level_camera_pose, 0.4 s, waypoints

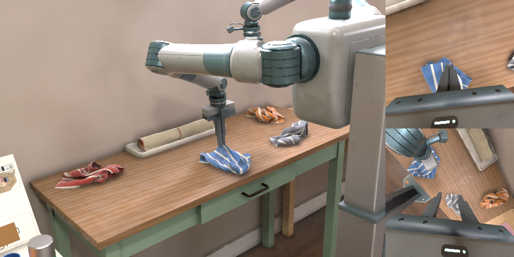R 222 454 1835, 1 100 0, 10 0 100, 51. L 89 703 1739, 6 100 5, 87 -8 49, 2. Base. Camera 1622, -1 34 94, 100 4 0
R556614709501600500510500600051 L522676685506600505587492549002 B500500500

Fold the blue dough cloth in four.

L522675685507600505587492549002
